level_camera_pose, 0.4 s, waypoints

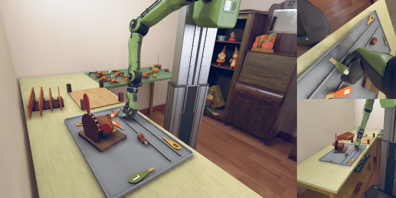R -104 465 896, -54 83 14, 53 46 -71, 29, tips 15 23 124, 24 67 125, 7 68 125, -10 41 59. Base. Camera 495, 2 37 93, 100 -6 0
R474616474446583514553546429029t500500500i500500500m500500500r500500500 B500500500

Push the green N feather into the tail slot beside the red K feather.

R476612472447583514554546430043t500494500i500511501m500507500r500500506
